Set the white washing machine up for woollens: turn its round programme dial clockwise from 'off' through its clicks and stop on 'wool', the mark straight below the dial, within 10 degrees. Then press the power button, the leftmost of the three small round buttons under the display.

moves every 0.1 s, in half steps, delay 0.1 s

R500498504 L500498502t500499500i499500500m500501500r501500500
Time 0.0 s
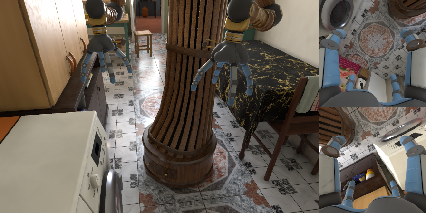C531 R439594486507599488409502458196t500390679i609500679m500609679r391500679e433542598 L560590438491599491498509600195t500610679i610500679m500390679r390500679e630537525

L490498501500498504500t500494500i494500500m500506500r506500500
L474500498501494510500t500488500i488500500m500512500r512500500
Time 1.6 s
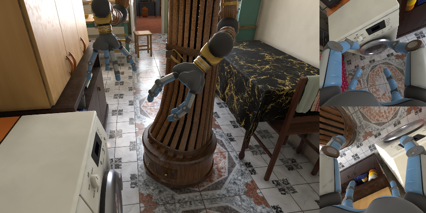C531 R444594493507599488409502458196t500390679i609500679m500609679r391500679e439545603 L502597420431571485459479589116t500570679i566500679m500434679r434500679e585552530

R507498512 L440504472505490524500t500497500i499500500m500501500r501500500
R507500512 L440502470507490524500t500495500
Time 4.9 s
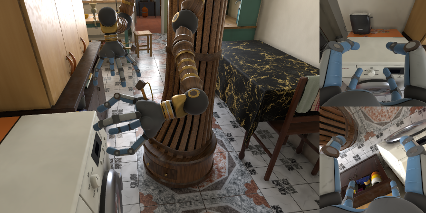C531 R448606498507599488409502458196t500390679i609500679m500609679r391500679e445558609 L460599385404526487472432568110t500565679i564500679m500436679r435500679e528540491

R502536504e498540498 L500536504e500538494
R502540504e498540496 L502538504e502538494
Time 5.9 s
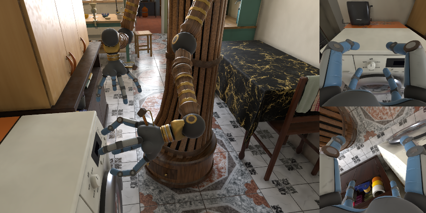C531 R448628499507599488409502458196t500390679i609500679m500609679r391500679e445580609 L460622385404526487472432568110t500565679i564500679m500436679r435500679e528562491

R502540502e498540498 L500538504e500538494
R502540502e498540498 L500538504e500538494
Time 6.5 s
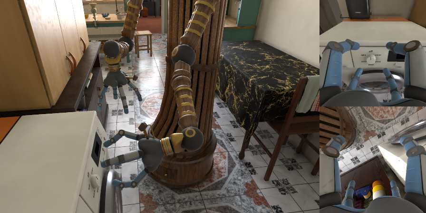C531 R448642499507599488409502458196t500390679i609500679m500609679r391500679e445593609 L460635385404526487472432568110t500565679i564500679m500436679r435500679e528576491

R500538502e498540496 L500538502e500538494
R500538502e498540496 L500538502e502538494
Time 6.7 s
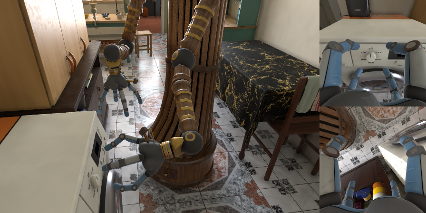C531 R448646499507599488409502458196t500390679i609500679m500609679r391500679e445597609 L460639385404526487472432568110t500565679i564500679m500436679r435500679e528580491

R500532502e498540496 L500532502e500538496
R502524502e496538494 L500522502e496536500
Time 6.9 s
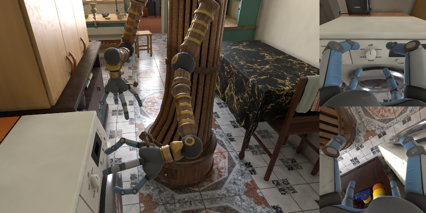C531 R448650499507599488409502458196t500390679i609500679m500609679r391500679e445602609 L460644385404526487472432568110t500565679i564500679m500436679r435500679e528585491

R502516502e496524496 L502512502e498522498
L502504502
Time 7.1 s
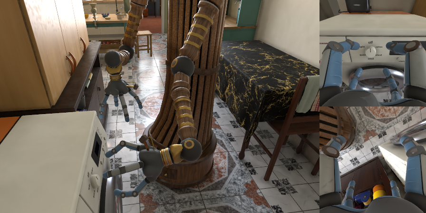C531 R448653498507599488409502458196t500390679i609500679m500609679r391500679e444606609 L460647385404526487472432567110t500565679i564500679m500436679r435500679e527589491

hold
hold
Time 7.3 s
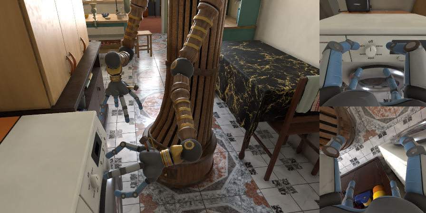C531 R448654498507599488409502458196t500390679i609500679m500609679r391500679e444607609 L460647385404526487472432568110t500565679i564500679m500436679r435500679e527590491

hold
L488502497t500496500i496500500m500504500r504500500
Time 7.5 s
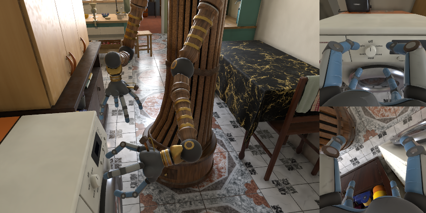C531 R448654499507599488409502458196t500390679i609500679m500609679r391500679e444607609 L460647385404526487472432568110t500565679i564500679m500436679r435500679e527590491

L473506492t500491500i491500500m500509500r509500500
L463508486t500488500i488500500m500512500r512500500
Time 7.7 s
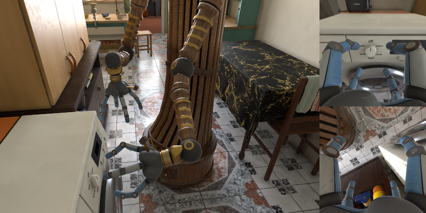C531 R448654499507599488409502458196t500390679i609500679m500609679r391500679e444607609 L459648385404526487472432568108t500564679i564500679m500436679r436500679e527590490

L459512489t500488500i488500500m500512500r512500500
L461510490t500487500i487500500m500513500r513500500
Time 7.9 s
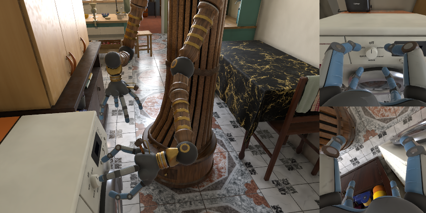C531 R448654498507599488409502458196t500390679i609500679m500609679r391500679e444607609 L455649383404526487472432568094t500557679i557500679m500443679r443500679e527587487

L468508496t500487500i487500500m500513500r513500500
L478504497t500487500i487500500m500513500r513500500
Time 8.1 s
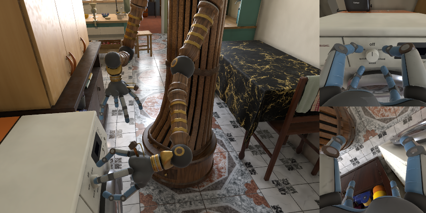C531 R448654498507599488409502458196t500390679i609500679m500609679r391500679e444607609 L450651382404526487472432568078t500549679i549500679m500451679r450500679e527585484

L486502499t500487500i487500500m500513500r513500500
L492500500t500487500i487500500m500513500r513500500
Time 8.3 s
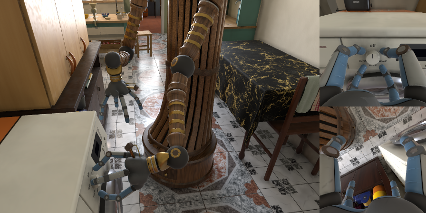C531 R448654498507599488409502458196t500390679i609500679m500609679r391500679e444607609 L448651381404526487472432568065t500542679i543500679m500457679r457500679e527584482

Lt500488499i487500499m500513499r513500499
Lt500496498i494500497m500506497r506500497
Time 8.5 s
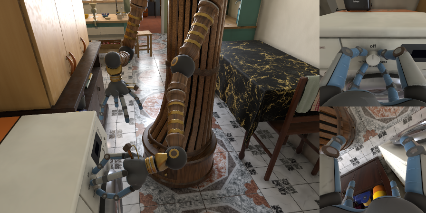C531 R448654498507599488409502458196t500390679i609500679m500609679r391500679e444607609 L446652381404526487472432568045t500532679i533500680m500467680r466500680e527583481

L500500502496502498500t500488493i482500490m500517490r517500490
L500500502478508497500t500477486i468500479m500531480r531500480
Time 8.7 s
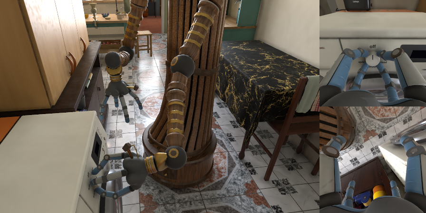C531 R448654499507599488409502458196t500390679i609500679m500609679r391500679e444607609 L446651381404526487472432568040t500530680i530500680m500470680r470500679e526583481

L502498502454512495500t500472482i461501473m500538474r537500475
L502498502429518492500
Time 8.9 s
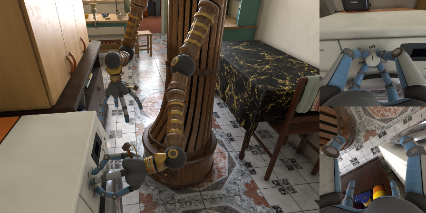C531 R448654499507599488409502458196t500390679i609500679m500609679r391500679e444607609 L446652381404526488474437573037t500528678i529499678m500472678r472500677e527583480

L504498502413524489500
L504498502409524488500i462501475
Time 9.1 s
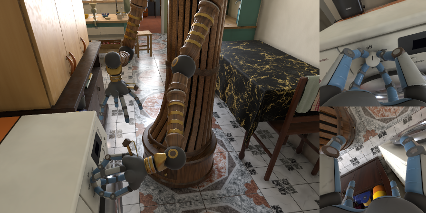C531 R448654498507599488409502458196t500390679i609500679m500609679r391500679e444607609 L446652381404526487477459588036t500528678i528499677m500472677r472500677e528584481

L504498502407524488500
L504498502407526490500
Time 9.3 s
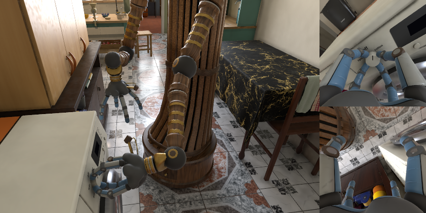C531 R448654498507599488409502458196t500390679i609500679m500609679r391500679e444607609 L446652381404526488483484597036t500528677i528499677m500472677r472500677e529585481

L504498502407526490500
L504498502407526488500
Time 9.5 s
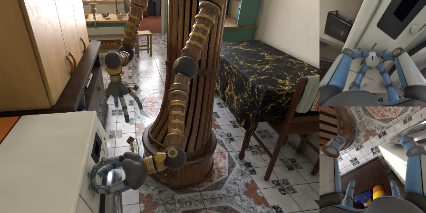C531 R448654498507599488409502458196t500390679i609500679m500609679r391500679e444607609 L446652381404526487495527596036t500528677i528499677m500472677r472500677e530585481

L504498502407526488500
L504498502407526490500
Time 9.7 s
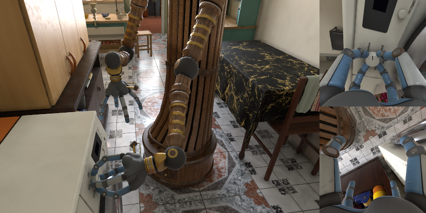C531 R448654498507599488409502458196t500390679i609500679m500609679r391500679e444607609 L446652381404526487506559581036t500528677i528499677m500472677r472500677e531586481

L504498504407526490500
L504498504407524488500
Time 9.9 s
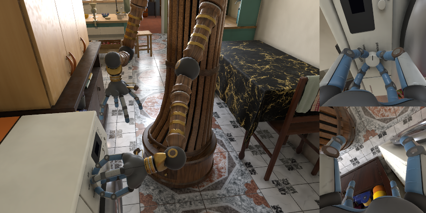C531 R448654498507599488409502458196t500390679i609500679m500609679r391500679e444607609 L446652381404526488516583554036t500528677i528499677m500472677r472500677e532586481

L504498504407524488500
L504498504407526488500
